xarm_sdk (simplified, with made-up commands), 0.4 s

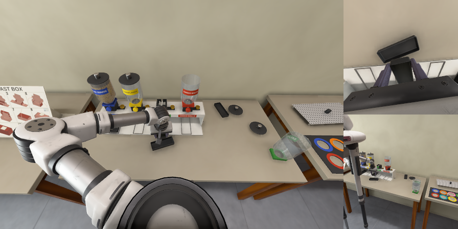R 653 65 89, 16 6 -98, -17 98 3, 52. Base. Head 1 49. Camera 248 1 731, 66 1 -75, 1 -100 0
arm.set_servo_cartesian([653.1, 64.7, 89.1, 178.2, 9.8, -170.4])
arm.set_gripper_position(400)
base.move(0.0, 0.0, 0.0)
head.move(0.5, 48.6)

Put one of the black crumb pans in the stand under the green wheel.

arm.set_servo_cartesian([724.9, 66.8, 54.8, 180.1, 14.8, -180.1])
arm.set_gripper_position(370)
base.move(0.1, 0.0, 0.0)
